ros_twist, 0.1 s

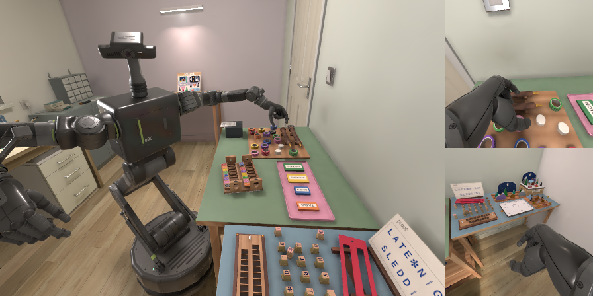R 376 -412 225, 12 45 -88, 97 -26 0, 21, tips 15 21 125, 15 71 125, 6 43 75, -10 40 66, -21 39 60. L 393 583 138, 46 -28 -84, -62 -78 -8, 41, tips 15 -9 125, 15 -85 125, 6 -44 74, -10 -40 66, -21 -39 60. Base. Camera 847 -412 547, -59 66 -46, 76 64 -6

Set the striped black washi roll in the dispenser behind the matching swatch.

right_twist: {linear: {x: 0.003, y: 0.002, z: 0.000}, angular: {x: 0.00, y: 0.00, z: 0.00}}
right_gripper: {position: 0.021}
right_thumb: {thumb_x: 0.000, thumb_y: 0.000, thumb_z: 0.000}
right_index: {index_x: 0.000, index_y: 0.000, index_z: 0.000}
right_middle: {middle_x: 0.000, middle_y: 0.000, middle_z: 0.000}
right_ring: {ring_x: 0.000, ring_y: 0.000, ring_z: 0.000}
right_little: {little_x: 0.000, little_y: 0.000, little_z: 0.000}
left_twist: {linear: {x: -0.034, y: 0.227, z: -0.034}, angular: {x: -0.19, y: -0.17, z: 0.37}}
left_gripper: {position: 0.041}
left_thumb: {thumb_x: 0.000, thumb_y: 0.000, thumb_z: 0.000}
left_index: {index_x: 0.000, index_y: 0.000, index_z: 0.000}
left_middle: {middle_x: 0.000, middle_y: 0.000, middle_z: 0.000}
left_ring: {ring_x: 0.000, ring_y: 0.000, ring_z: 0.000}
left_little: {little_x: 0.000, little_y: 0.000, little_z: 0.000}
cmd_vel: {linear: {x: 0.000, y: 0.000}, angular: {z: 0.00}}
